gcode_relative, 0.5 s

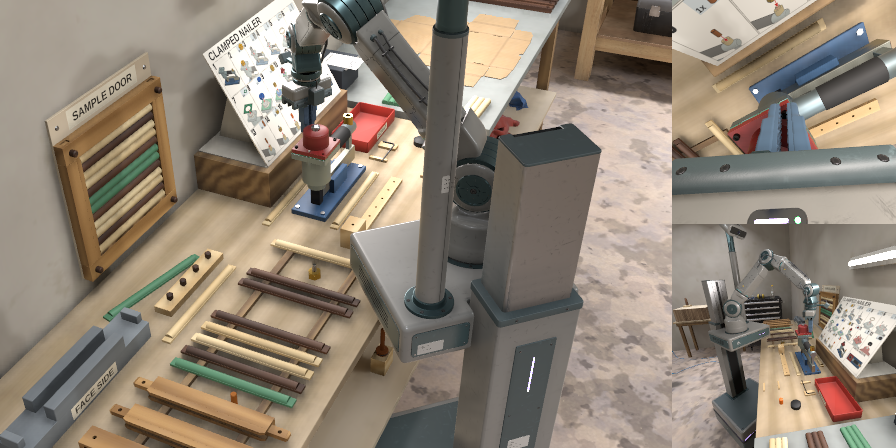R 543 196 195, 0 0 -100, 39 -92 0, 6. Base. Camera -1114 655 1179, 77 -24 -59, -31 -95 -1

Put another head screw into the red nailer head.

G91 G1 X-0.4 Y-3.9 Z-0.1 A-0.2 B-0.2 C-52.5 S0.3
